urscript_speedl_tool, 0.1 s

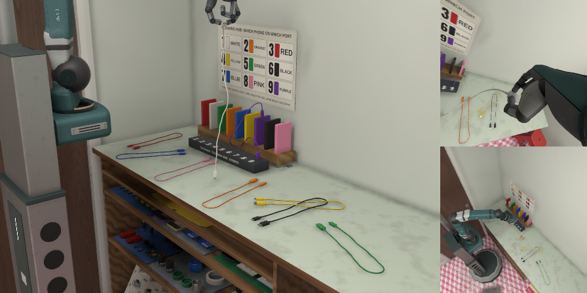R 11 177 1682, 4 100 0, 99 -4 10, 4, tips 18 33 106, 18 60 109, 6 45 63. Base. Camera 732, 0 32 95, 100 1 0

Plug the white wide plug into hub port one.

speedl(in_tool([0.110, -0.021, 0.001, 0.08, -0.07, -0.20]), a=5)
rq_move(255)
set_thumb([0.000, 0.000, 0.000])
set_index([0.000, 0.000, 0.000])
set_middle([0.000, 0.000, 0.000])
set_base([0.000, 0.000, 0.00])
